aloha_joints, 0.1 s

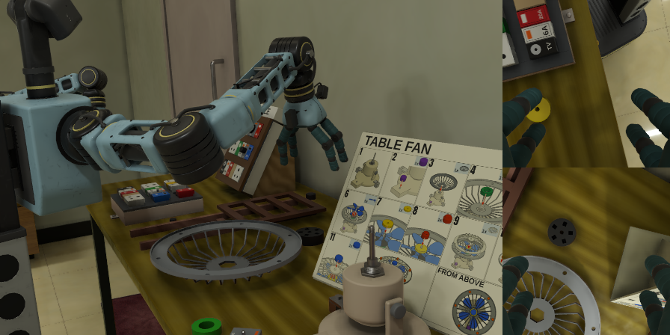R joints 123 90 -97 104 96 -99 92, 429 -452 212, 26 6 -96, 22 -97 0, 103, tips 19 -59 131, 19 60 132, -19 60 132, -19 -60 132. L joints 131 94 -114 134 116 -101 15, 294 286 150, -13 -23 -97, -87 50 0, 78, tips 19 47 131, 19 -47 131, -19 -47 131, -19 47 131. Torso joints 598. Base. Camera -400 -1302 481, 60 77 -23, 78 -63 -6
[2.293, 1.635, -1.984, 2.337, 2.018, -1.757, 0.268, 0.70, 0.019, 0.047, 0.131, 0.019, -0.047, 0.131, -0.019, -0.047, 0.131, -0.019, 0.047, 0.131, 2.140, 1.575, -1.702, 1.816, 1.669, -1.721, 1.606, 0.92, 0.019, -0.059, 0.131, 0.019, 0.060, 0.132, -0.019, 0.060, 0.132, -0.019, -0.060, 0.132, 0.598, 0.000, 0.000, 0.000]

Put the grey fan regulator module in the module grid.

[2.293, 1.636, -1.984, 2.338, 2.018, -1.758, 0.269, 0.70, 0.019, 0.047, 0.131, 0.019, -0.047, 0.131, -0.019, -0.047, 0.131, -0.019, 0.046, 0.131, 2.153, 1.779, -1.651, 1.907, 1.665, -1.775, 1.444, 0.76, 0.019, -0.048, 0.130, 0.019, 0.050, 0.131, -0.019, 0.049, 0.131, -0.019, -0.050, 0.131, 0.598, 0.000, 0.000, 0.000]
